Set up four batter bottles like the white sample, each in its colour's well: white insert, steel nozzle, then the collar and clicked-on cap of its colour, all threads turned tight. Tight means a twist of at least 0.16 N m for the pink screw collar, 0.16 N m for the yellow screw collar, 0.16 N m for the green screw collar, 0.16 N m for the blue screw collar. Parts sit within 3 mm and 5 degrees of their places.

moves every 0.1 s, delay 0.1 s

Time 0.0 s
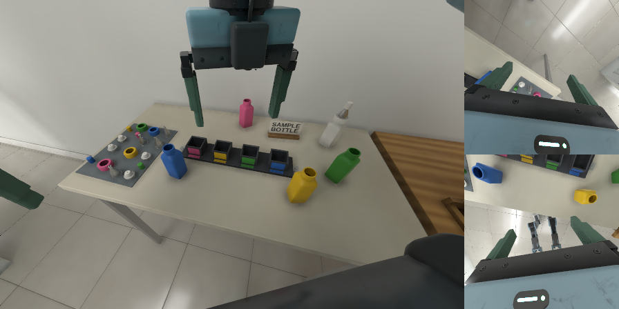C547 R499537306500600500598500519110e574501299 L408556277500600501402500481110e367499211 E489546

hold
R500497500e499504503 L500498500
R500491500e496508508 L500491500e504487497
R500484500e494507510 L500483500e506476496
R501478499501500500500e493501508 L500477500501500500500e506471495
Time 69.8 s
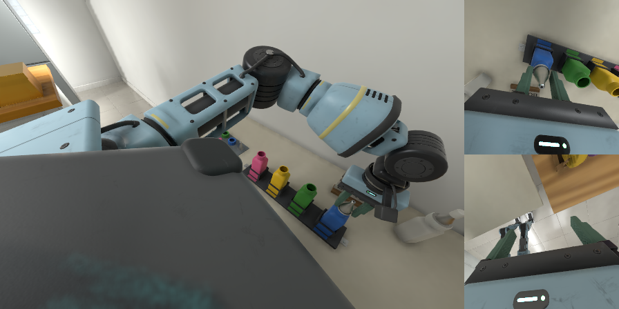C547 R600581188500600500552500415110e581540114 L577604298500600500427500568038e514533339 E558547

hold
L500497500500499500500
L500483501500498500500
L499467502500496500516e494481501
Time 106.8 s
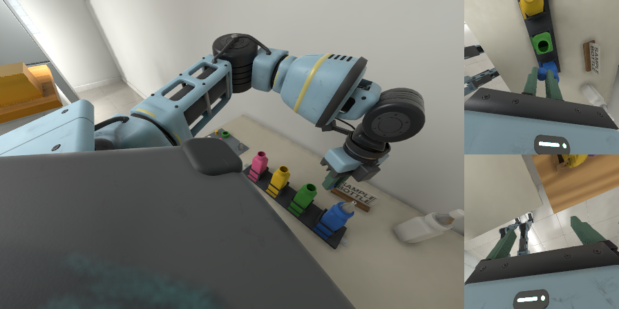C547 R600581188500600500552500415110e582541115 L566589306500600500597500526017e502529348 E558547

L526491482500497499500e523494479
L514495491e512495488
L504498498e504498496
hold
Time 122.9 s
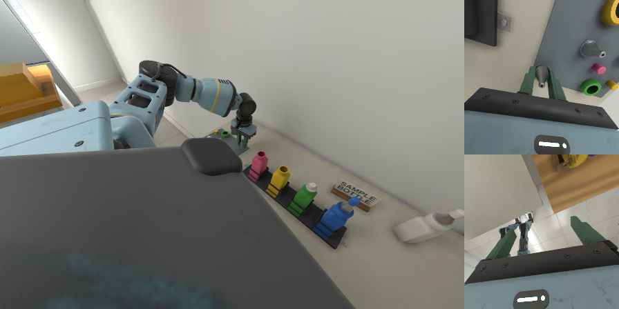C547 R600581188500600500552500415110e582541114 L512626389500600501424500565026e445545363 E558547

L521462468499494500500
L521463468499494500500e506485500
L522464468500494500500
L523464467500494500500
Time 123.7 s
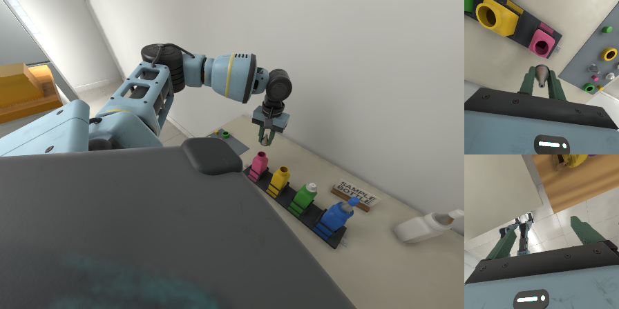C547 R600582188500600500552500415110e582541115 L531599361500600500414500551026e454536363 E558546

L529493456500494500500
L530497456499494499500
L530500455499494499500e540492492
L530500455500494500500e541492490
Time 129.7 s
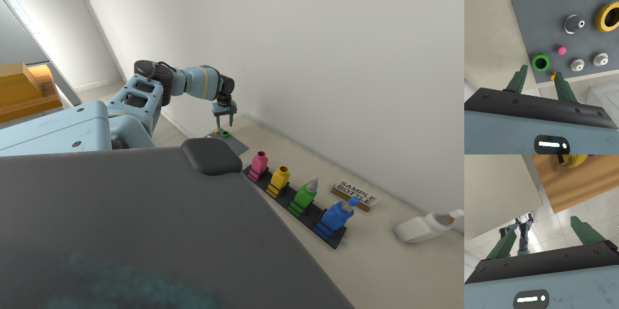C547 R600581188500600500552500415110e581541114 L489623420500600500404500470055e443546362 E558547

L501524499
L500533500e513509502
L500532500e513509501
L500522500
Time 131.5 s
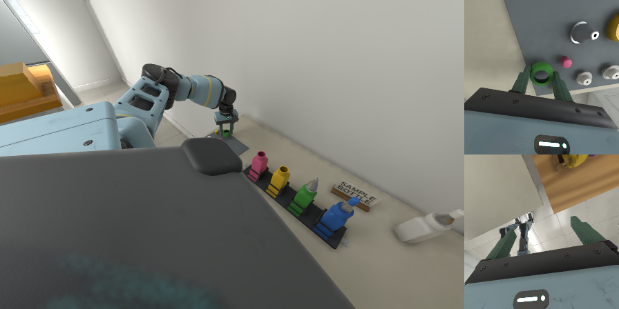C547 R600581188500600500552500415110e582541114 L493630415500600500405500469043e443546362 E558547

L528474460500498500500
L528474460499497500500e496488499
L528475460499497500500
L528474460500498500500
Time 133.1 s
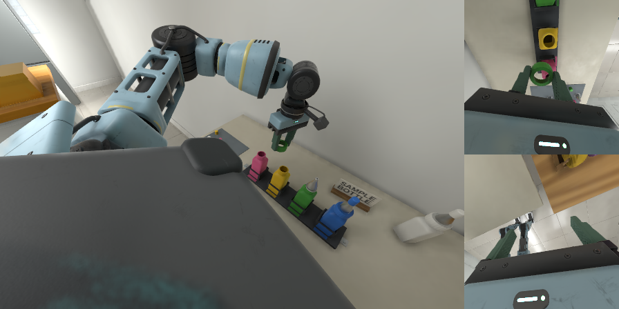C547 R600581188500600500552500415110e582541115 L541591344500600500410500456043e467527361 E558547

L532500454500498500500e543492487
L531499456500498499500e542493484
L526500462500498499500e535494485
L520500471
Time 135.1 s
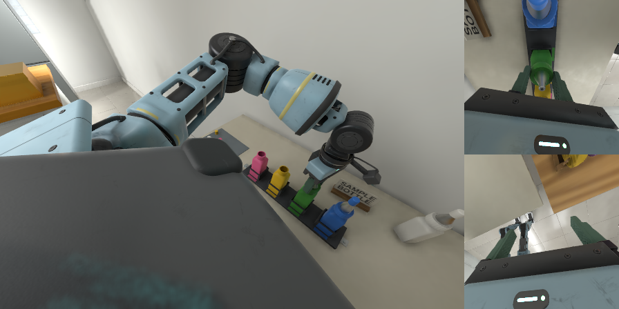C547 R600581188500600500552500415110e582541115 L561606316500600500412500452043e496530352 E558547

L500503500500543500500
L500503499500551500500
L500503499499552500500e500505501
L500503499499552500500
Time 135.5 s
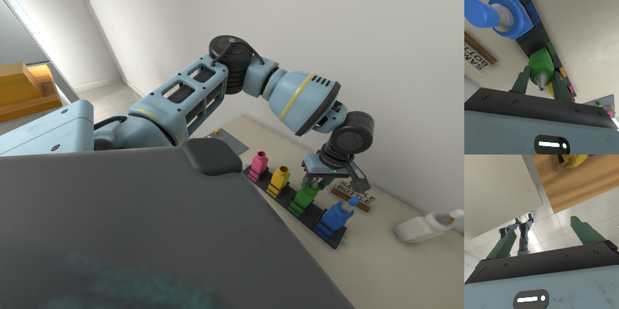C547 R600581188500600500552500415110e582541114 L561606316500600500400500510043e496531352 E558547

L500503499499552500500e499502501
L500503499499552500500
L500503499499552501500
L500503499499552501500
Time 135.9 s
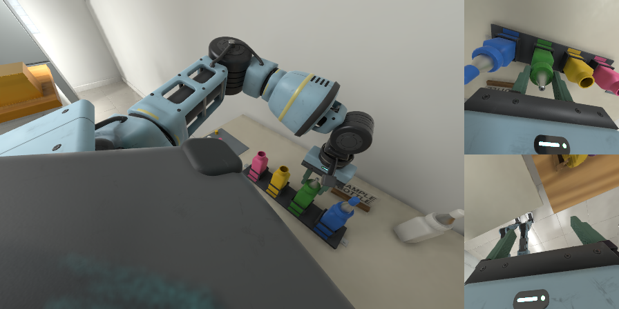C547 R600581188500600500552500415110e582541114 L560606316500600501444499583043e496532352 E558547

L500503499499552501500e499503501
L500503499499552501500
L500503499499552501500
L500503499499553501500e499502501
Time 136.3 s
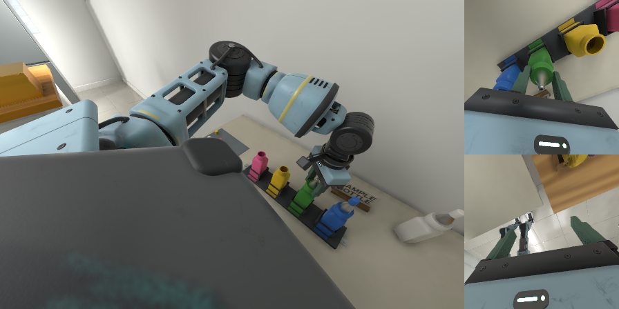C547 R600581188500600500552500415110e582541115 L561606317500600501508499600043e496534353 E558547

L500503499499553501500
L500503499499552501500
L500503499499552501500
L499503499499552501500e499503501
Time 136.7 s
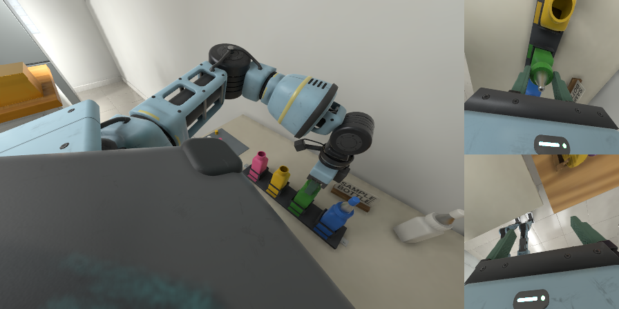C547 R600581188500600500552500415110e582541115 L561606316500600501576499565043e495535353 E558547

L499503499499552501500
L499503499499552501500
L499503499499552501500e500502500
L499503499499552501500
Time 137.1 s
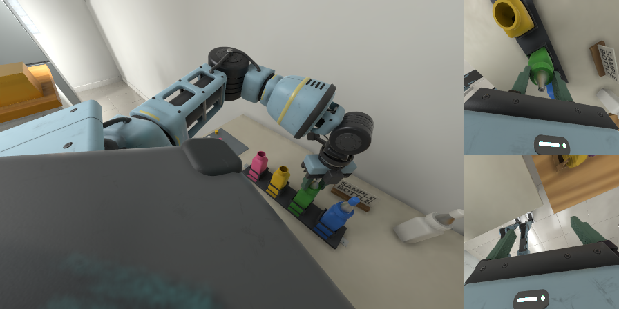C547 R600581188500600500552500415110e582541114 L561606316501600501600499494043e495536353 E558547

L499503499500552501500
L499503499500552501500e501503500
L499503500499552501500
L500503500499552501500
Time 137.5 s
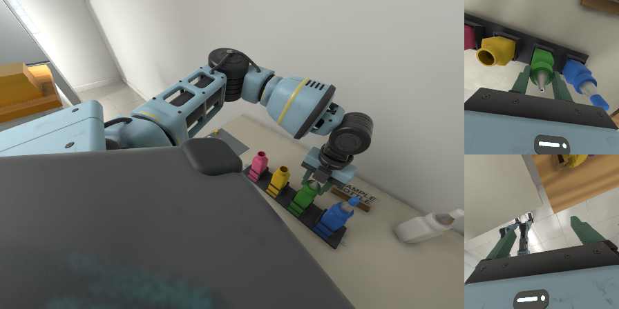C547 R600581188500600500552500415110e582540115 L561606316501600500567500426043e495537354 E558547

L500503500500552501500e502502499
L499502499500552501500
L499502500500548500500
L499502500500531500500
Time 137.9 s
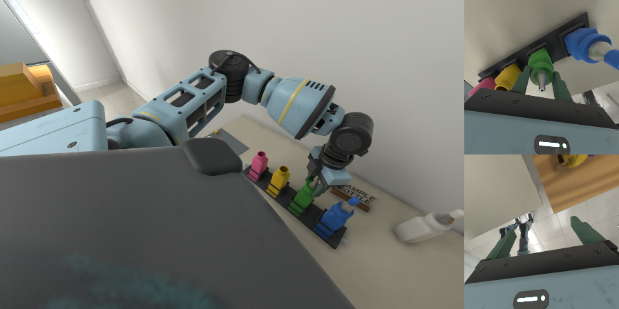C547 R600581188500600500552500415110e581541115 L561606316500600500496500400043e495538354 E558547

L500502500
hold
hold
L500502500500477500510e500497500
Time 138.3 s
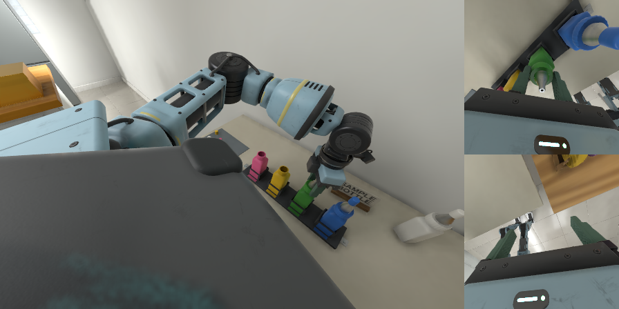C547 R600581188500600500552500415110e582541115 L561606316500600500479500402043e495539354 E558547

L500502500500454500500
L500502500500446500500e501497499
L500499500501445500500
L500499500501445500500
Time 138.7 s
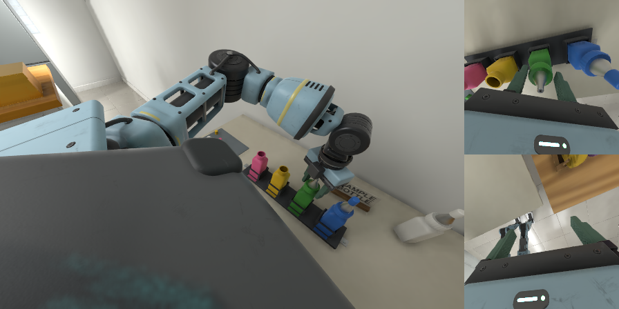C547 R600581188500600500552500415110e581541114 L560607316500600500542500409053e495538354 E558547

L500500500500445499500e500498500
L500500501500445499500
L500499500500445500500e501496499
L500499500500445500500
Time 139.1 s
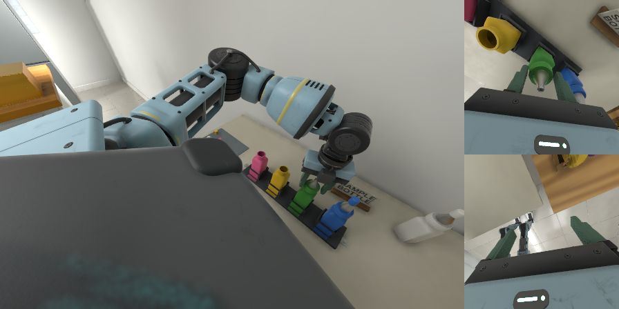C547 R600581188500600500552500415110e581540114 L560606316500600500598500480053e495536353 E558547

L500500500501445500500
L499501500501444500500e501497499
L500500500500445500500
L500500500500445500500e501496499
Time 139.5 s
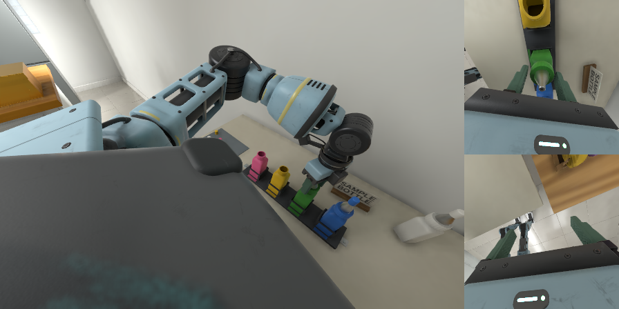C547 R600581188500600500552500415110e581541114 L560606316500600501586500551053e495536353 E558547

L500501500500445500500
L500499500501445499500
L500499500501445500500e499495500
L500500500500445500500
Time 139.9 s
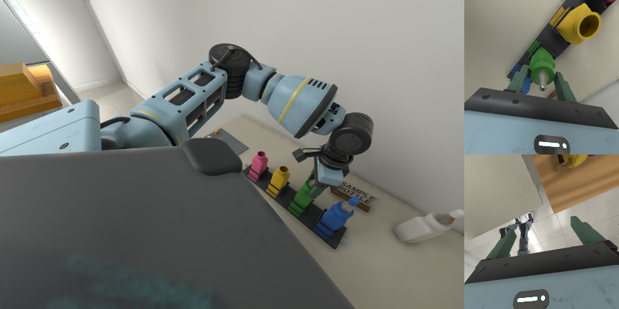C547 R600581188500600500552500415110e581540114 L560606316500600501511499599053e496534353 E558547

L500500500500445500500e499496500
L500500500500445500500
L500500500501445499500e500495499
L500500500501445499500
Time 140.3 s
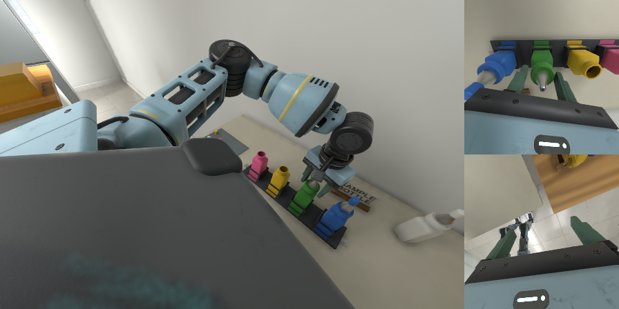C547 R600581188500600500552500415110e581541114 L560606316500600500433500574053e496532352 E558547

L500499500500445500500e500495499
L500500500500445500500
L500500500500452500483
L500501500500491500500e500499500
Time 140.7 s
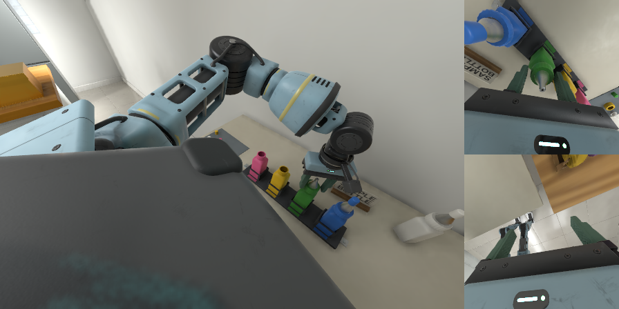C547 R600581188500600500552500415110e581541114 L561606316500600500401500512053e496531352 E558547

L500500500500532500500
R500500500 L500500499500551500500
L500500500499555500500e499503501
L501501500499555500500
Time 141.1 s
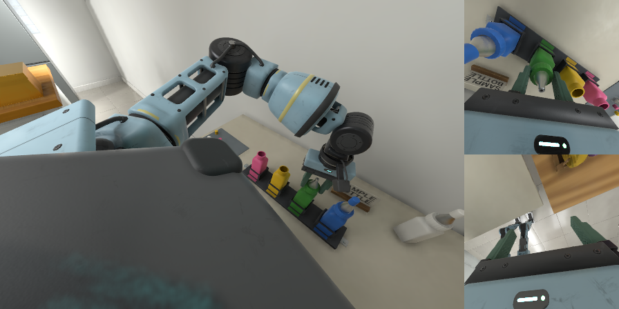C547 R600581188500600500552500415110e581541114 L560606316499600500422499563043e496532352 E558547

L501501500499555500490
L501501499499555500500e499502501
L501501499499555500500
L501501499499555500500
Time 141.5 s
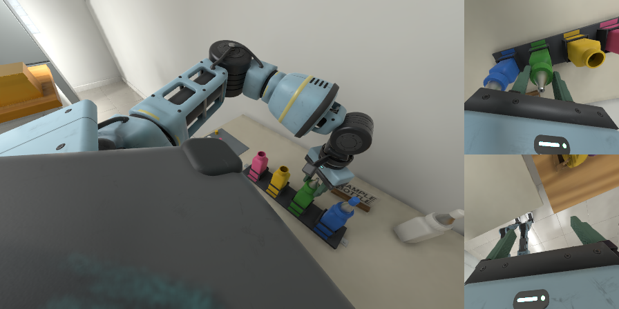C547 R600581188500600500552500415110e582541114 L560606316499600500483499599043e496533352 E558547

L501501499499555500500e499503501
L500501499499555500500
L500501499499555500500
L500501499499555500500e499503501
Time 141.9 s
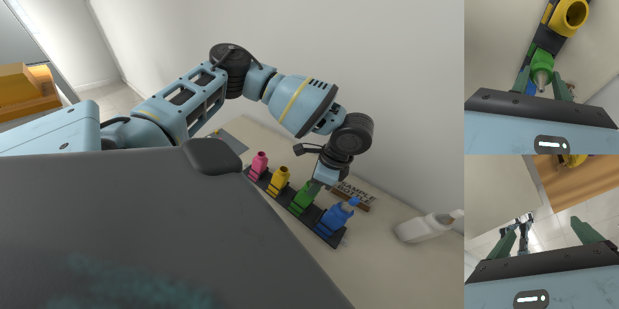C547 R600581188500600500552500415110e581541114 L560606316500600501561500579043e496535353 E558547

L501501499499555500500
L501501499499555500500
L500501500499555500500e500502500
L500501500499555500500
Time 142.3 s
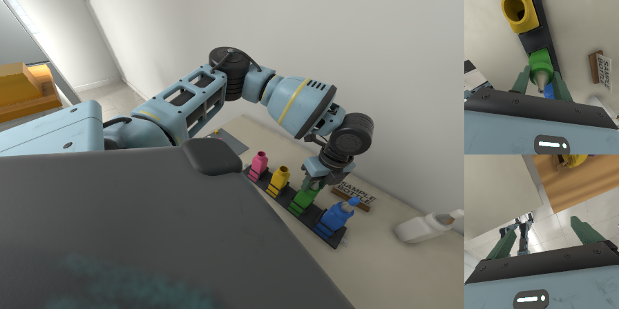C547 R600581188500600500552500415110e581541114 L560606316500600501600500508043e495536353 E558547

L500501499499555500500
L500501499499554501500e499502501
L500501499499554501500
L500501499499555500500
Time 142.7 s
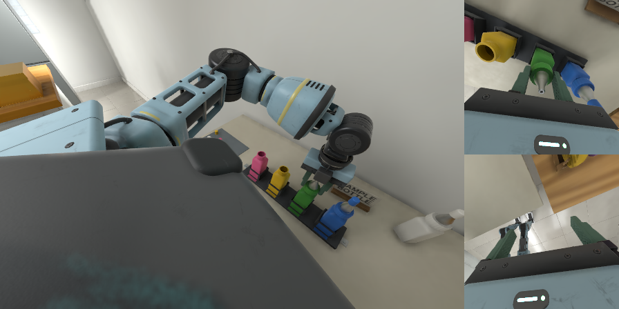C547 R600581188500600500552500415110e581541114 L561607316500600500573500432043e495537353 E558547

L500502500499555500500e500502500
L500502500499555500500
L500501500500551500500
L500501500500532500500
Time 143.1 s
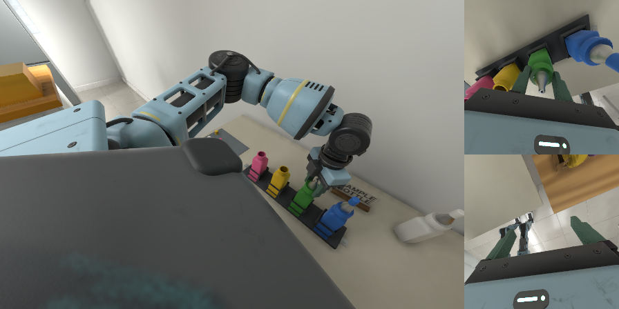C547 R600581188500600500552500415110e582541115 L561607316500600500500500400043e495538354 E558547

L500501500500512500500
hold
hold
L500501500500476500510e500497500
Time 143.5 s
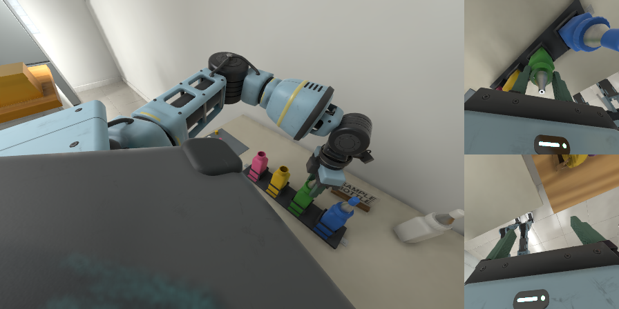C547 R600581188500600500552500415110e582541115 L560607316500600500480500402043e495539354 E558547

L500501500500453500509
L500500500501445500500e501497499
L500500500501445500500
L500500500500445500500e501496499
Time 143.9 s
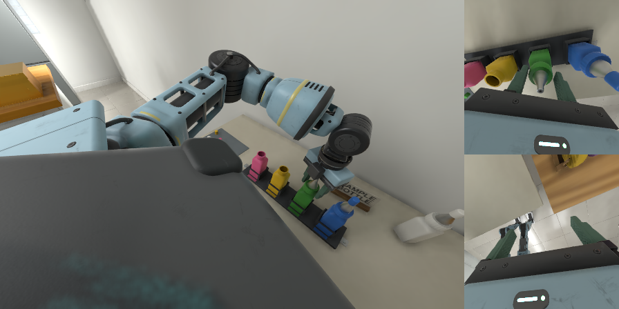C547 R600581188500600500552500415110e582541114 L560607316500600500544500410052e495538354 E558547

L500501500500445500500
L501499501501445499500
L500499500501445499500e500498500
L499500500500445500500
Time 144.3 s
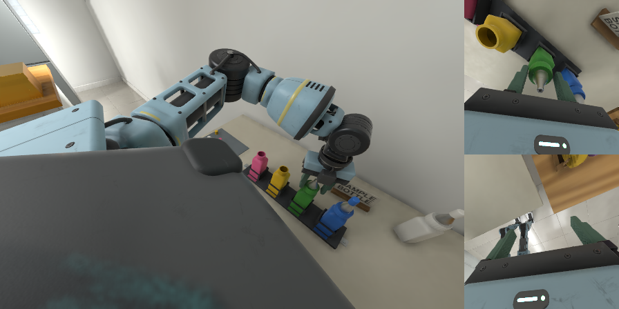C547 R600581188500600500552500415110e581541114 L560607316501600500596500473052e495537353 E558547

L500500500500445500500e501496499
L500500500500445500500
L500499500500445500500e501496499
L500500500500445500500
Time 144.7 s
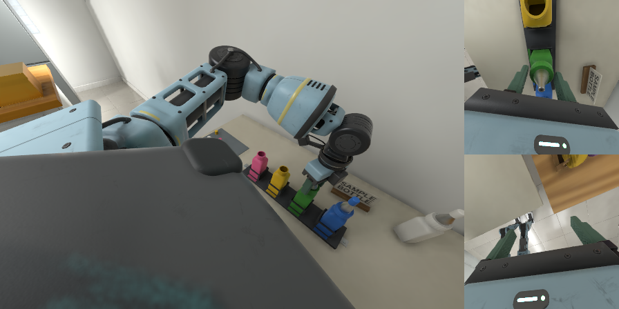C547 R600581188500600500552500415110e581540114 L560607316500600500585500553052e495536353 E558547

L500500500501445500500
L500500500501445500500e501497499
L500500500500445499500
L500500500500445499500e500495499
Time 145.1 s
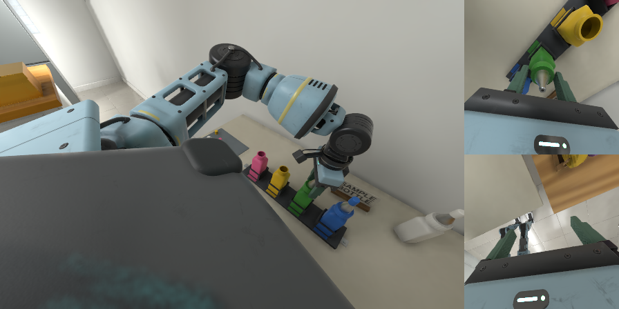C547 R600581188500600500552500415110e581541114 L560607316500600500518500598052e496535353 E558547

L500500500500445500500
L501499500500444500500
L500501500500444500500e501496499
L500500500501445500500
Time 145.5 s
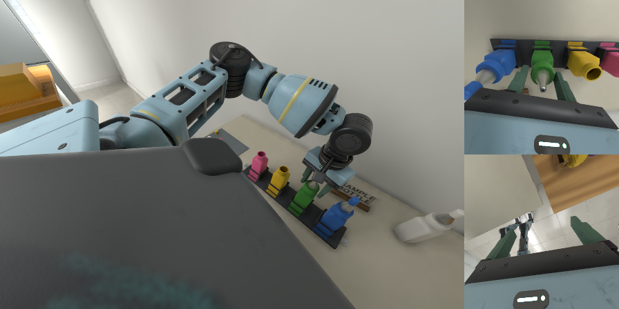C547 R600581188500600500552500415110e581541114 L560607316500600500439500579052e496534353 E558546

L499500500501446500500
L500500500500445499500e500496499
L500500500500452499484
L500499500500491500500
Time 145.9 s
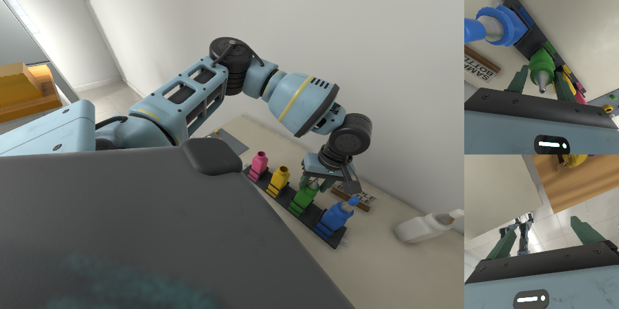C547 R600581188500600500552500415110e582541114 L561607316500600500400500509052e496532352 E558547

L499501500500533501500
L500501500500552500500e500504501
L500501500499555500500
L500501500499555501500e501502500
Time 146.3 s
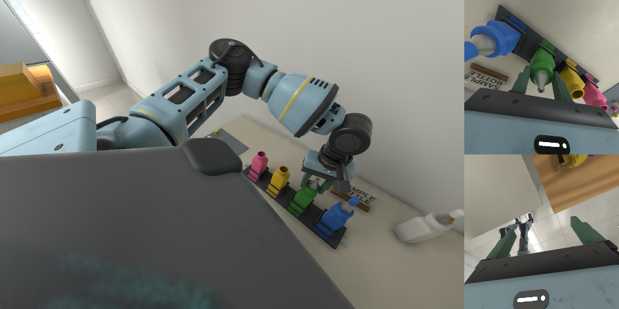C547 R600581188500600500552500415110e581540114 L560607316500600500415500552043e496532352 E558547

L501501500500555501490
L501501500500555500500
L500501500500555500500e500502500
L500501500499555500500
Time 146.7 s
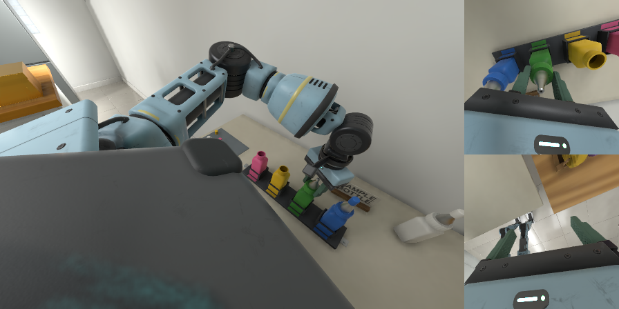C547 R600581188500600500552500415110e581541114 L560606316500600500481500598043e496534353 E558547

L501501500499556500500
L501501499500555500500e501503500
L501501499500555500500
L501502499499555500500
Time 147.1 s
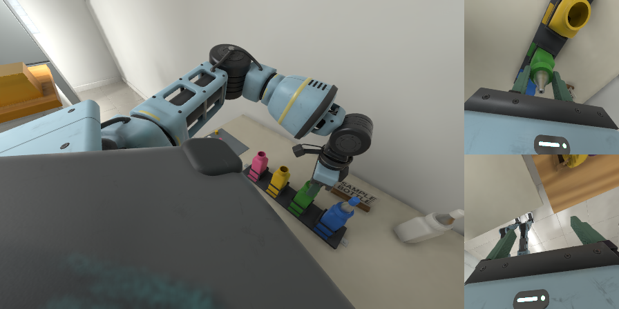C547 R600581188500600500552500415110e582541114 L560607316500600501568500573043e496535353 E558547

L500502500499555500500e499503501
L500502500499555500500
L500502499499555500500e500502500
L501502499499555500500
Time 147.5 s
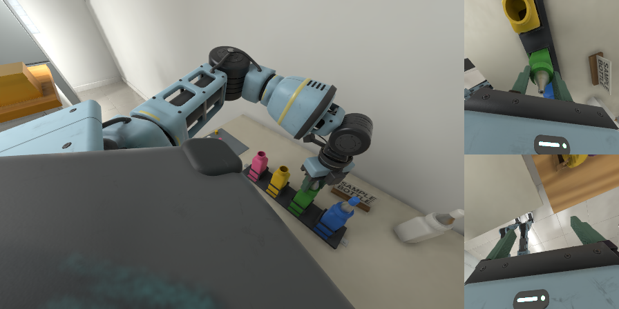C547 R600581188500600500552500415110e581541114 L560607316500600501600500510043e495536353 E558547

L501502499499555500500
L500502499499555500500e499503501
L500502499499555500500
L500502499499555500500
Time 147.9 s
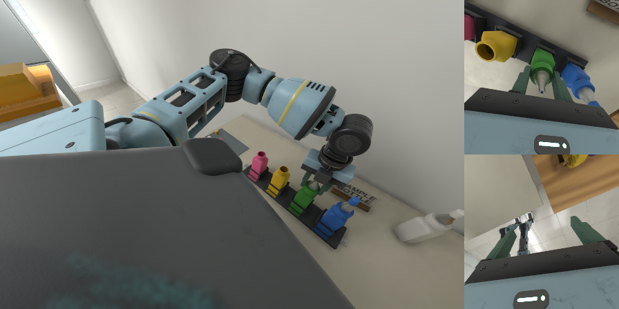C547 R600581188500600500552500415110e582541114 L560607316500600501574501433043e495537353 E558547

L500502499499556500500e499502501
L500502499498555500500
L500502499499551500500
L500502499499532500500
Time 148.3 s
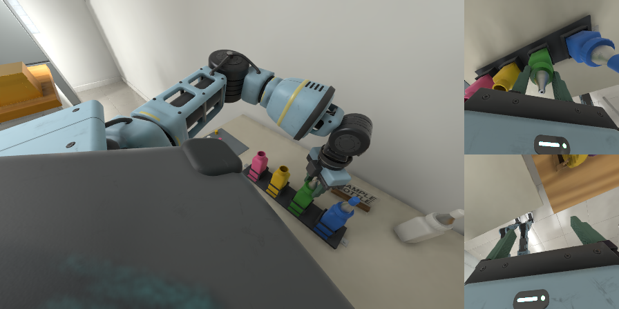C547 R600581188500600500552500415110e581540114 L560607316500600501492501400043e495538354 E558547

L500502499499512500500
hold
hold
L500502499499476500510e501497499
